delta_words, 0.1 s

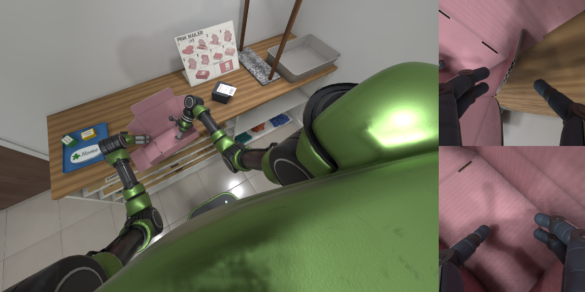R -250 755 458, -54 83 12, 7 -10 99, 59, tips 0 -38 146, 12 38 147, -12 37 146. L -433 731 400, 31 79 53, -95 19 26, 60, tips 0 39 145, 12 -38 146, -12 -39 146. Base. Camera 1593, 0 90 43, 100 0 0

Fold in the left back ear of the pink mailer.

R down 24 open 1t500500500i500499500 L right 0 close 1t500501500i500501500m500501500 B500500500
